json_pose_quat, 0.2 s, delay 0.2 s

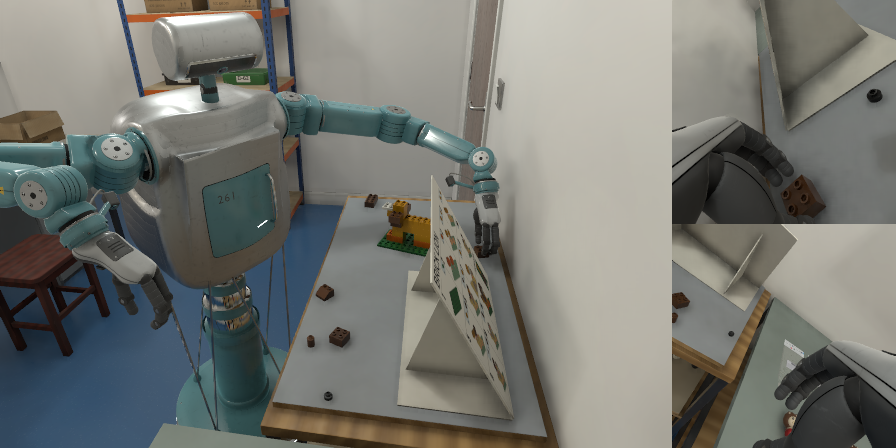R 373 -370 226, 0 0 -100, 97 26 0, 43, tips 15 18 125, 21 76 125, 4 76 125. L 583 428 46, 0 0 -100, -70 72 0, 43, tips 15 -18 124, 21 -75 125, 4 -76 125. Base. Camera 967 -584 659, -59 66 -47, 76 65 -4
{"right": {"position": [0.373, -0.370, 0.226], "rotation": [0.001, 0.609, 0.793, -0.002], "gripper": 0.043, "thumb": [0.015, 0.018, 0.125], "index": [0.021, 0.076, 0.125], "middle": [0.004, 0.076, 0.125]}, "left": {"position": [0.583, 0.428, 0.046], "rotation": [0.001, 0.376, -0.927, -0.001], "gripper": 0.043, "thumb": [0.015, -0.018, 0.124], "index": [0.021, -0.075, 0.125], "middle": [0.004, -0.076, 0.125]}, "base": [0.000, 0.000, 0.000]}

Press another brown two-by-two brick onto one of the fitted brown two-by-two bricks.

{"right": {"middle": [0.004, 0.077, 0.125]}, "left": {"position": [0.584, 0.428, 0.037], "rotation": [0.000, 0.376, -0.926, -0.001], "gripper": 0.030, "thumb": [0.015, -0.024, 0.124], "index": [0.021, -0.068, 0.125], "middle": [0.004, -0.068, 0.125]}}
